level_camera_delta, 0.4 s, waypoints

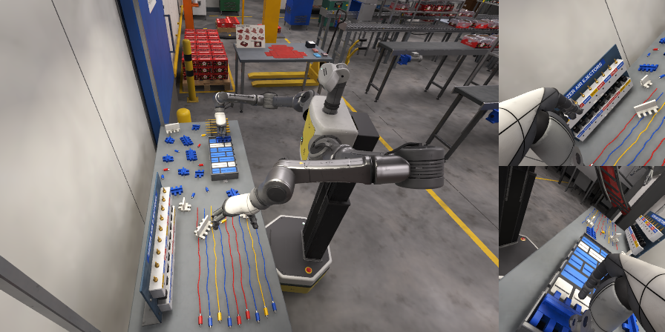R -126 965 1357, -1 100 -1, 14 -1 -99, 15, tips 15 29 134, 16 73 135, 7 48 73, -11 46 65. L -5 662 453, 0 100 0, 100 0 -8, 104, tips 9 10 133, 25 -112 135, 6 -113 135, -11 -113 131. Base. Camera 1066, 4 68 74, 100 -5 0

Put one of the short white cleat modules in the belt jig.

R478492423500527500501t500499500i500501500m500498506r500497505 L500500500500500500500
